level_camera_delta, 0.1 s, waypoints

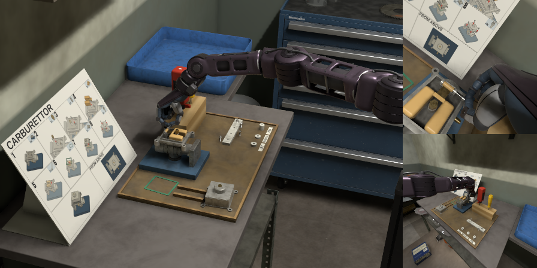R -78 997 1646, 6 97 -24, -97 12 22, 0, tips 15 34 90, 17 42 92, 6 37 57, -9 34 51, -18 34 47. Base. Camera 2002, 1 53 85, 100 -1 0

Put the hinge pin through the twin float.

R498500493499500501500t500503498i500497498m500500500r500500500l500500500 B500500500
